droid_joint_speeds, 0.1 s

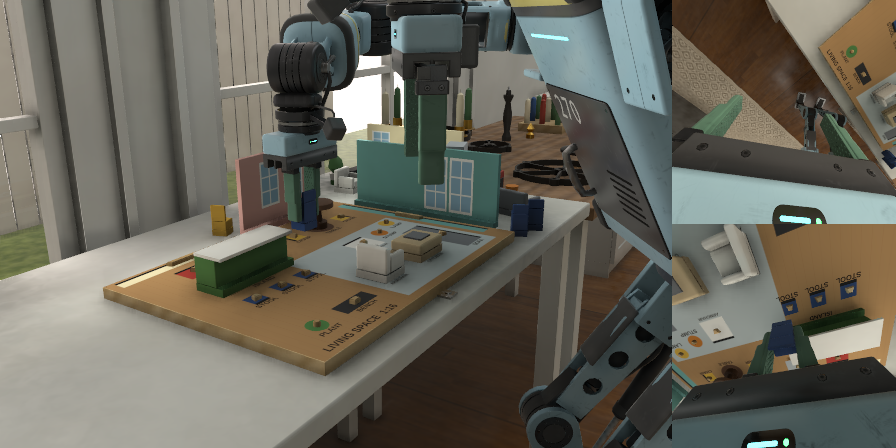R joints 120 9 -101 82 -86 80 -68, 516 7 114, 0 0 -100, 64 77 0, 27. L joints 8 113 29 122 113 -86 40, 385 377 269, 0 1 -100, 0 -100 -1, 110. Torso joints 408. Base. Camera 458 977 393, 1 -95 -30, -100 0 -3

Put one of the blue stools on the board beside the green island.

[-0.22, -0.21, -0.12, -0.24, -0.16, -0.13, -0.16, 0.84, 0.02, -0.03, -0.01, 0.00, -0.01, -0.02, -0.01, 0.00, 0.000, 0.000, 0.000, 0.00]
